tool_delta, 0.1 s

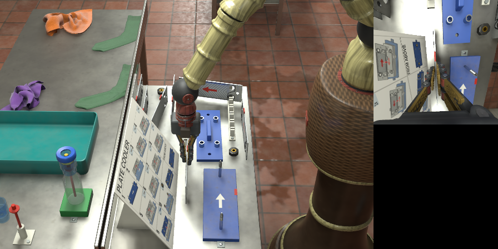R -14 1220 1261, 1 100 1, 100 -1 -3, 4. Base. Camera 2160, -1 65 76, 100 1 0

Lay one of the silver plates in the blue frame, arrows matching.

R495510458500500500496 B500500500
